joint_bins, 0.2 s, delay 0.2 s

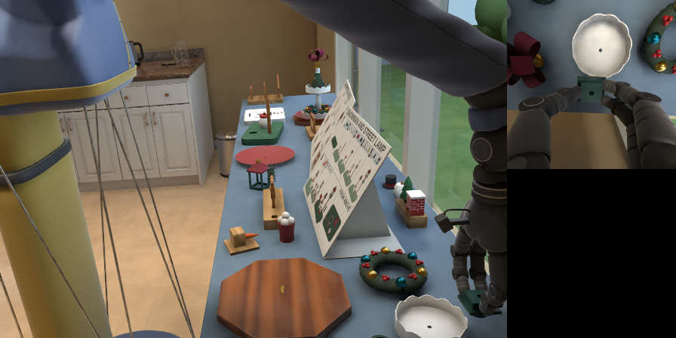R joints 86 41 -122 61 -57 13 25, 888 -537 85, 0 0 -100, 1 100 0, 32, tips 0 -28 176, 15 27 178, -15 27 178. Torso joints 913. Base. Camera 551 -1171 570, -4 94 -35, 100 2 -8

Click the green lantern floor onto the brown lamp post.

136 137 134 155 117 117 151 28 128 128 128 128 128 128 128 128 128 128 128 128 128
